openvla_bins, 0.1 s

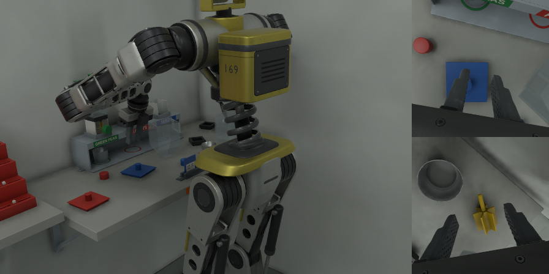R 121 -94 1885, 30 93 20, 94 -32 8, 64. L -251 7 1548, -18 85 49, 65 -27 71, 30. Base. Camera 610, -4 -95 -32

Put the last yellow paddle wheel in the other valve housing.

129 131 129 128 128 128 70 128 128 128 128 128 128 70 128 128 128
